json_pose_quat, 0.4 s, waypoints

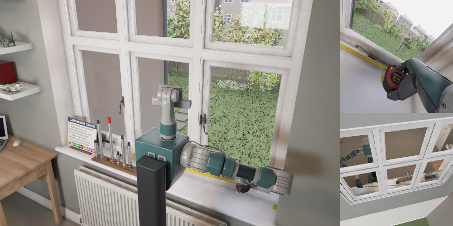R 497 -247 162, 24 11 -97, 97 -4 23, 70, tips 15 6 126, 21 94 127, 4 89 125, -12 90 122, -28 92 108. Base. Camera -940 -613 1233, 79 48 -39, 51 -86 -1
{"arm": {"position": [0.497, -0.247, 0.162], "rotation": [0.045, 0.710, 0.692, 0.123], "gripper": 0.070, "thumb": [0.015, 0.006, 0.126], "index": [0.021, 0.094, 0.127], "middle": [0.004, 0.089, 0.125], "ring": [-0.012, 0.090, 0.122], "little": [-0.028, 0.092, 0.108]}, "base": [0.000, 0.000, 0.000]}

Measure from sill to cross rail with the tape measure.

{"arm": {"position": [0.497, -0.247, 0.105], "rotation": [0.045, 0.711, 0.691, 0.125], "gripper": 0.055, "thumb": [0.018, 0.036, 0.123], "index": [0.020, 0.087, 0.127], "middle": [0.005, 0.078, 0.123], "ring": [-0.012, 0.091, 0.122]}}
